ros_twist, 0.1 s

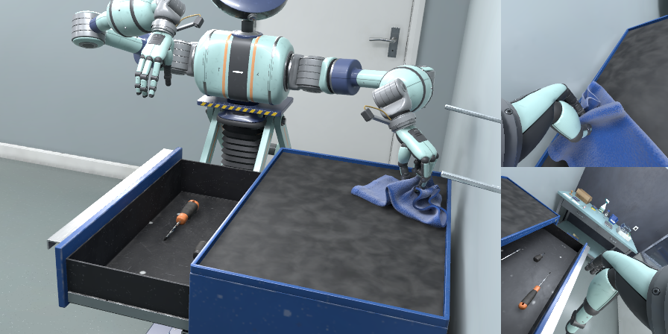R 517 -88 341, 0 0 -100, 100 0 0, 96, tips 15 -12 123, 21 106 124, 4 106 125, -13 107 122. L 575 578 205, 0 2 -100, -53 -85 -2, 1, tips 15 -36 123, 16 -61 124, 6 -45 63, -10 -43 55. Camera 1979 574 779, -89 -25 -38, -29 96 6

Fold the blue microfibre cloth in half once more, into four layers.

right_twist: {linear: {x: 0.000, y: 0.000, z: 0.000}, angular: {x: 0.00, y: 0.00, z: 0.00}}
right_gripper: {position: 0.096}
right_thumb: {thumb_x: 0.000, thumb_y: 0.000, thumb_z: 0.000}
right_index: {index_x: 0.000, index_y: 0.000, index_z: 0.000}
right_middle: {middle_x: 0.000, middle_y: 0.000, middle_z: 0.000}
right_ring: {ring_x: 0.000, ring_y: 0.000, ring_z: 0.000}
left_twist: {linear: {x: -0.019, y: -0.023, z: 0.137}, angular: {x: 0.00, y: 0.02, z: 0.09}}
left_gripper: {position: 0.000}
left_thumb: {thumb_x: 0.000, thumb_y: 0.000, thumb_z: 0.000}
left_index: {index_x: 0.000, index_y: 0.000, index_z: 0.000}
left_middle: {middle_x: 0.000, middle_y: 0.000, middle_z: 0.000}
left_ring: {ring_x: 0.000, ring_y: 0.000, ring_z: 0.000}
